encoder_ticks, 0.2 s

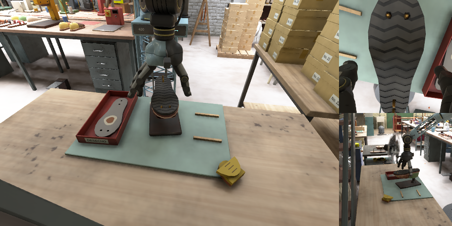R joints -37 49 -39 88 -145 -55 -111, 790 155 154, 0 -1 -100, 15 -99 1, 149, tips 0 -86 179, 30 113 166, 0 86 179, -30 113 166. Torso joints 575. Camera 1298 213 458, -78 -6 -62, -9 100 1
1628,2607,1610,3053,394,1424,789,149,0,-86,179,30,113,166,0,86,179,-30,113,166,575

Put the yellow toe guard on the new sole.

1628,2607,1610,3053,394,1424,789,152,0,-93,176,30,125,157,0,90,178,-30,125,157,575
